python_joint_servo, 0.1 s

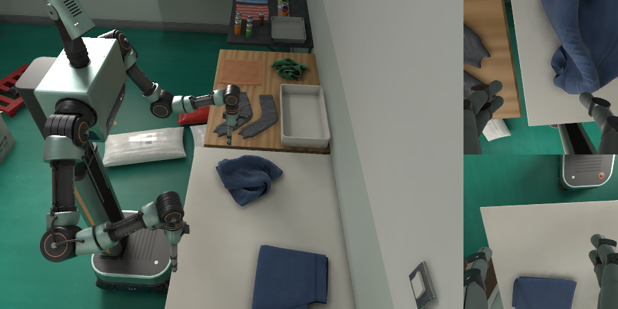R joints 1 55 117 59 -106 -67, 399 -407 254, 0 0 -100, 0 100 0, 126, tips 0 -75 146, 12 74 147, -12 74 147. L joints 23 0 85 1 -108 83, 537 232 153, 1 -2 -100, -13 -99 2, 102, tips 0 61 146, 12 -58 147, -12 -58 147. Torso joints 832. Base. Camera 602 -953 1336, -4 67 -74, 100 7 1
right.servo_j([0.016, 0.968, 2.039, 1.027, -1.844, -1.175])
right.gripper.move(0.126)
right.move_thumb(0.000, -0.075, 0.146)
right.move_index(0.012, 0.074, 0.147)
right.move_middle(-0.012, 0.074, 0.147)
left.servo_j([0.404, 0.002, 1.485, 0.026, -1.877, 1.447])
left.gripper.move(0.102)
left.move_thumb(0.000, 0.061, 0.146)
left.move_index(0.012, -0.058, 0.147)
left.move_middle(-0.012, -0.058, 0.147)
torso.move(0.832)
base.move(0.000, 0.000, 0.000)

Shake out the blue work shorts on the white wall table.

left.servo_j([0.388, -0.001, 1.508, 0.031, -1.879, 1.369])
left.gripper.move(0.088)
left.move_thumb(0.000, 0.055, 0.146)
left.move_index(0.012, -0.047, 0.147)
left.move_middle(-0.012, -0.047, 0.147)
